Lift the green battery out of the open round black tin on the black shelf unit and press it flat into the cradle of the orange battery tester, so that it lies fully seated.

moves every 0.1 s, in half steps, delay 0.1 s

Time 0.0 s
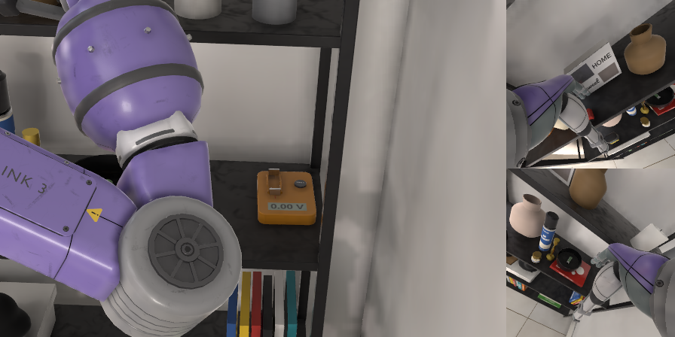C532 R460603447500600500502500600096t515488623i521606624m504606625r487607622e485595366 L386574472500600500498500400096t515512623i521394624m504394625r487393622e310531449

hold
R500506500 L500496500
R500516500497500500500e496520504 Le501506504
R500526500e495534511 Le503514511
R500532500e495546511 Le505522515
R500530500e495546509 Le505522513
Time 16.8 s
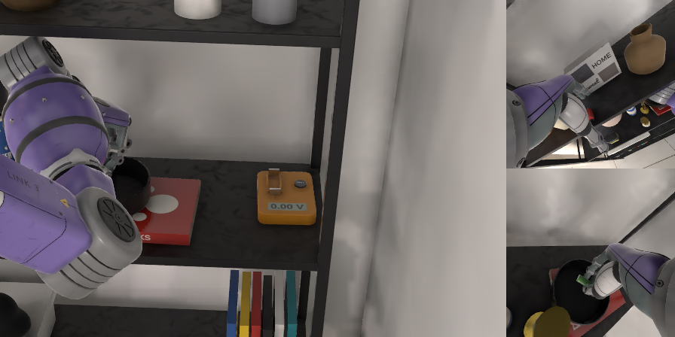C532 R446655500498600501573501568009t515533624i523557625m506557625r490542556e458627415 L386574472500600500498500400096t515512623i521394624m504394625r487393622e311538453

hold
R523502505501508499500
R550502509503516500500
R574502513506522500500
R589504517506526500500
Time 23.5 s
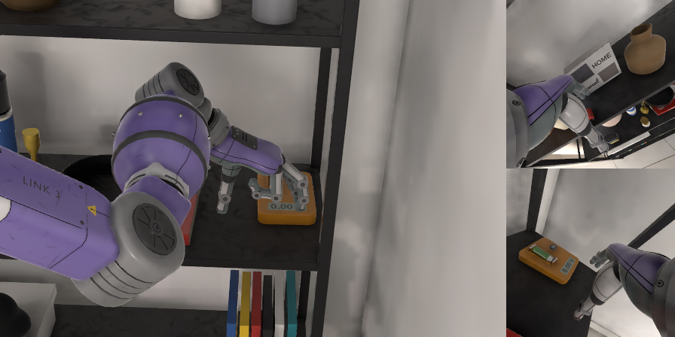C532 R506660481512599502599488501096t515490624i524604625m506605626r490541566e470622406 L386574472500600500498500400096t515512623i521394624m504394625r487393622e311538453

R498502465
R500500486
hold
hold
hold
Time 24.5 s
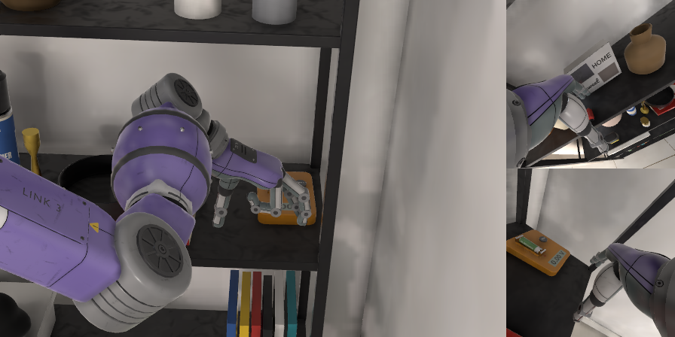C532 R506660474511599502599489501096t515488623i524606624m506606625r490541566e472622398 L386574472500600500498500400096t515512623i521394624m504394625r487393622e311538453

hold
hold
hold
hold
hold
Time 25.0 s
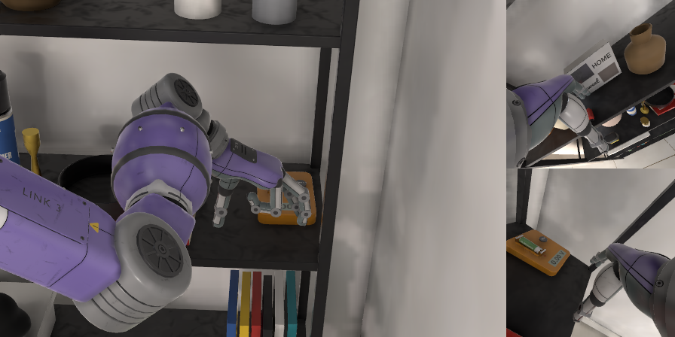C532 R506660474511599502599489501096t515488623i524606624m506606625r490541566e472623398 L386574472500600500498500400096t515512623i521394624m504394625r487393622e311538453

done
